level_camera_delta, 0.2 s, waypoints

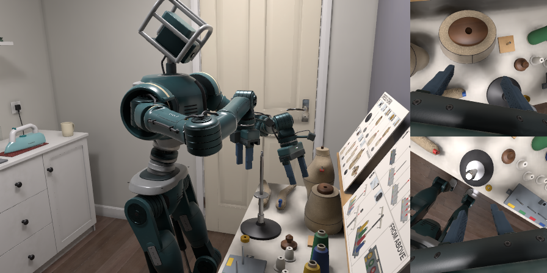R 119 378 1068, 0 100 0, 44 1 -90, 46. L 326 468 1153, 26 93 -26, -65 -3 -76, 89. Base. Camera 1437, -1 26 97, 100 2 0

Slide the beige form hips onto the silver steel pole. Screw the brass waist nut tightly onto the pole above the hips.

R489521486500451500500 L549481486503467497513
